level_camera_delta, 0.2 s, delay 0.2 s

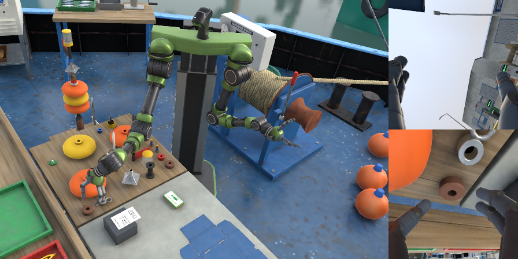R -366 1308 1035, -18 90 -39, 91 0 -42, 65, tips 0 -42 145, 12 41 147, -12 41 147. L 644 1079 1369, 55 -58 -59, 40 81 -43, 126, tips 0 75 145, 12 -74 147, -12 -74 147. Base. Camera 2178, 6 63 78, 100 -10 0

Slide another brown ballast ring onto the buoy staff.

R490532486500500500501t500500500i500501500m500500500 L500500500500500500500 B500500500
